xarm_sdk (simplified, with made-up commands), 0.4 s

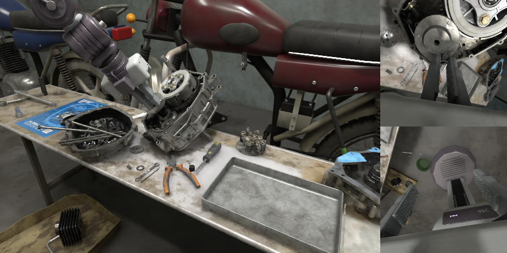R 306 43 493, 0 0 -100, 0 -100 0, 104. L 372 611 149, 60 10 -80, 76 -38 52, 13. Camera 287 14 406, 25 85 -47, 96 -29 0
right.set_servo_cartesian([305.8, 43.4, 493.1, 179.9, 0.1, 0.0])
right.set_gripper_position(850)
left.set_servo_cartesian([372.3, 610.7, 148.8, 146.7, -17.6, 74.9])
left.set_gripper_position(104)

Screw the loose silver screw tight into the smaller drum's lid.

right.set_servo_cartesian([305.8, 43.3, 493.1, 179.9, 0.1, 0.1])
left.set_servo_cartesian([376.1, 610.8, 152.3, 143.7, 6.6, 108.7])
left.set_gripper_position(197)
